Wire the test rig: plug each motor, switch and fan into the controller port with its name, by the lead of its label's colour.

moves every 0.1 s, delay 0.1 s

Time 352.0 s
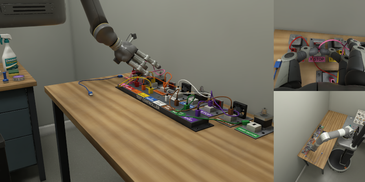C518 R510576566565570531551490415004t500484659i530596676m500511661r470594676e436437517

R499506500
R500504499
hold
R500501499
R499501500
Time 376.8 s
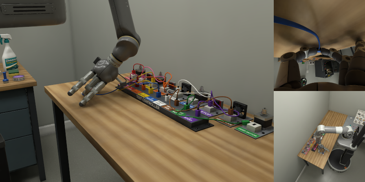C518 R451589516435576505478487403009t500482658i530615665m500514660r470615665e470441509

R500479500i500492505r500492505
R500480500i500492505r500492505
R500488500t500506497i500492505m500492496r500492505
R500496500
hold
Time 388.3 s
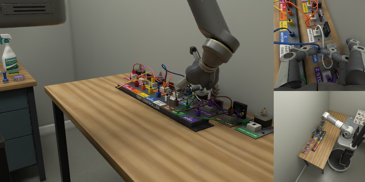C518 R555578490485574566595493529008t500482659i530594677m500513661r470594677e517444459

R500501493484503497500t500514492i500501499
R498502493489502498500m500479487
R497504493495500499500
R497507495t500513493m500481489
R497509498t500511493i500500501m500483490r500499500
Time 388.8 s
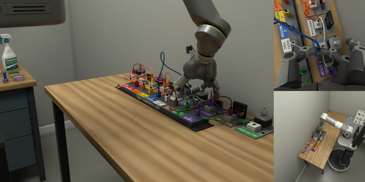C518 R554580485490586550596495527008t500482659i530594676m500513661r470594677e510438471

R496506503499501500500t500510494i500499501m500485492
R496502507t500511493i500499500m500483490
R495501508500501500500t500512492m500481489
R495500508t500513492i500501500m500480488r500501500
R496497507501501500500t500514491i500501500m500479487
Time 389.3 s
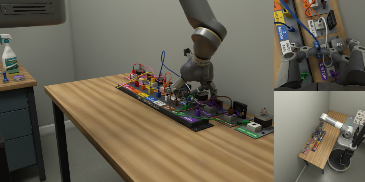C518 R552582488491586550596495526008t500482659i530593676m500513661r470594677e510439472

R497495505503500500500t500513492m500481488
R500493502507499502500t500509495i500499500m500486493r500498500
R504491500512498504500t500507495m500489494
R509493499515494505500t500509495m500487493r500500499
R513497498517490506500t500510494i500501500m500485491
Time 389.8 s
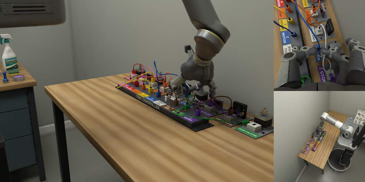C518 R552578490486579560596496528008t500482659i530593677m500513661r470593677e512439467

R514500497517489506500t500511493m500483490
R514502497515489506500t500512493m500481489r500501500
R511502498512490506500t500513492m500480488
R507502499509491505500m500481488
R503502499t500509494i500499500m500486492r500498501
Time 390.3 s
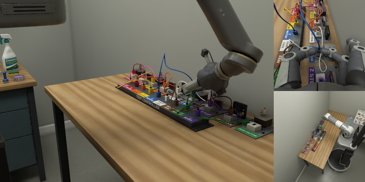C518 R559578489464558573589497546008t500482659i530595676m500513661r470595676e523458448

Rt500508496m500489494r500499501
hold
hold
R501500500i500501500
hold
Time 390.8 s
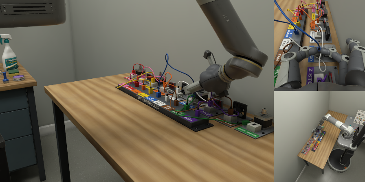C518 R559578489462556573588497548008t500482660i530594677m500513661r470594677e524462445

hold
hold
hold
hold
hold
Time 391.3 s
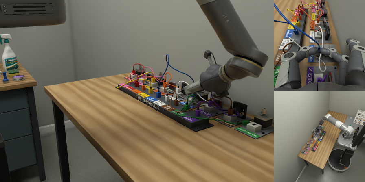C518 R559578489462556573588497548008t500482660i530595677m500513661r470594677e524463445

hold
hold
hold
hold
R500500500500499500500
R500499500500498500500
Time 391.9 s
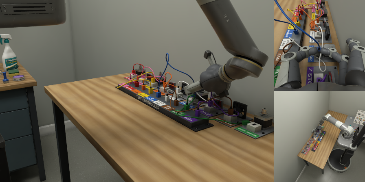C518 R559578489462556573588497548008t500482660i530595677m500513661r470594677e524462445

R499499500499498500500
R499500499
R500502500
R500503500
R500502500
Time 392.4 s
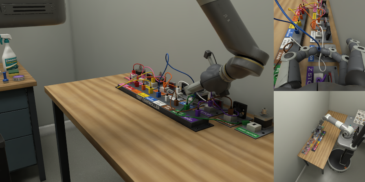C518 R559579489460557572587497550008t500482660i530595677m500513661r470594677e524463445

R500501500
R499501500
hold
R500502501
hold
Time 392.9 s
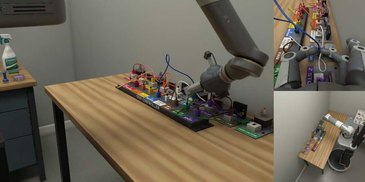C518 R559579489460557572587497550008t500482660i530595677m500513661r470594677e524464445

R500502501t500509495m500487493r500501499
Rt500510494m500485492
R499503501t500511493m500483490
Rt500512492m500481489
Rt500513492m500480488
Rt500514491m500479487
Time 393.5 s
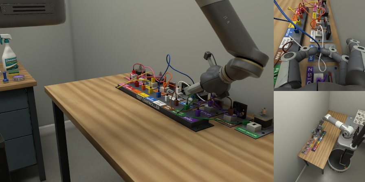C518 R559580489460557572587497550008t500482659i530595677m500514661r470595676e524464445

hold
R500503501500499501500t500517489i500501499m500475483r500501500
R500505501t500524483i500503498m500464472r500503499
R500507502500498502500t500528479i500502499m500460465r500501500
R499507502i500501500
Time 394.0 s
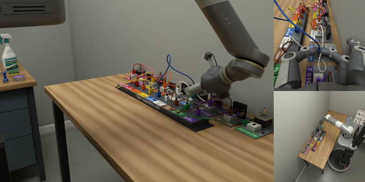C518 R559580489459556572586498551008t500483659i530596675m500514661r470597675e524465445

R499508502i500499501r500498501
Rt500528478i500498501m500459465
hold
hold
R499507503500500501500
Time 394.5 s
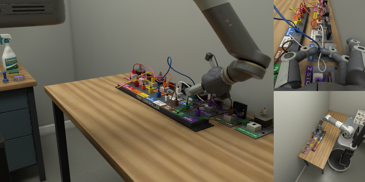C518 R559580489458556571585498552008t500483660i530595676m500514661r470595676e524467444

hold
hold
R499505502t500526481i500499500m500462469r500498501
R499503502500501500500t500523483i500497501m500466474r500497501
R499502502499503498500t500520486i500497501m500470479r500496501
R498501502498506495500t500517489m500475484
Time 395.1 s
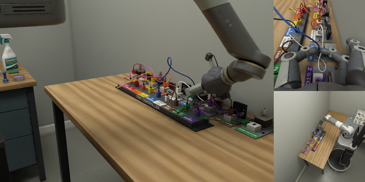C518 R559580489458556572586498552007t500483660i530594677m500513661r470594677e524467444

R498501503498507493500t500515491i500499500m500478486r500501500
R498501503498507493500t500514492i500501500m500479487
R499501502498507493500t500513492m500480488r500502499
R499501503498506493500t500512493i500502499m500481488
Rm500481488
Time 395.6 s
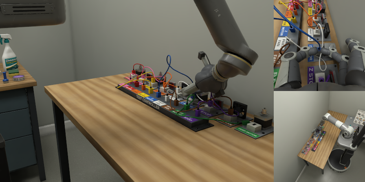C518 R559580489474562574591490541008t500483659i530593677m500514662r470593677e523455449

R500501501500501498500t500511494m500482489r500501500
Rr500501500
hold
hold
hold
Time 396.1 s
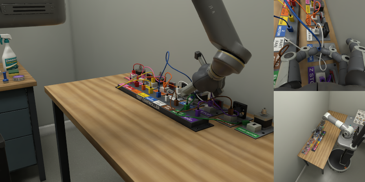C518 R558580490478564574591486539008t500483659i530594676m500514662r470594676e522453450

hold
R499507503t500513492i500503499m500479486r500502499
R498513504t500521486i500505498m500467475r500505498
R498513503t500527480m500459464r500504498
R498511503t500528480i500501500m500458464r500501500
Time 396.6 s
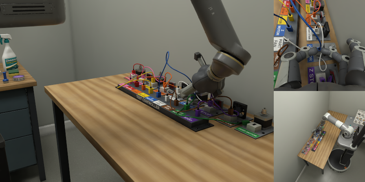C518 R558581490479564574591485539008t500483658i530596675m500514662r470596676e522454450

R499508502i500498501r500498501
R499505501r500497501
R500504501i500497501
hold
hold
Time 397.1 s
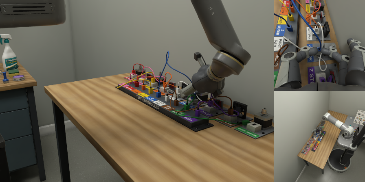C518 R558581490479564574591486539008t500483659i530595676m500515662r470595676e522453450

R500502501t500525481i500503499m500461467r500503499
R500500500t500514490i500513493m500476483r500514493
R500499499t500500497i500521488m500497495r500517491
R500498498t500494499i500525483m500506498r500518489
R501495494t500493500m500506498r500518488
R503491490i500523483m500504499r500519486
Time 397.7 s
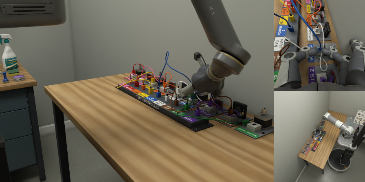C518 R557581489478564574591487539011t500483657i530604672m500518661r470604673e522453450

R500488485t500497501i500521483r500518486e499488497
R497485481500503498500t500496500i500520483m500503500r500515488
R499477483499509493500t500497500i500515486m500502500r500515486
R501468485497515487500i500510490r500506494
R502465485495520485500i500501500r500500501
